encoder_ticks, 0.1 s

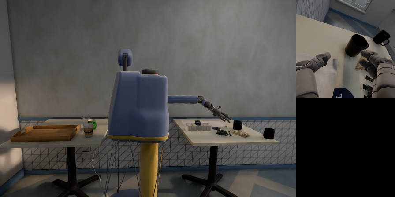R joints -66 44 -120 64 39 -13 -5, -1022 -428 85, -77 22 -60, 4 95 30, 88, tips 0 -56 177, 15 54 179, -15 54 178. Torso joints 584. Camera -34 1252 566, -7 -99 -15, -100 7 2
1292,2547,684,2778,2494,1901,1990,88,0,-56,177,15,54,179,-15,54,178,584

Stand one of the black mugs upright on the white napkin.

1287,2540,667,2771,2523,1913,2089,100,0,-62,177,15,61,178,-15,61,178,583
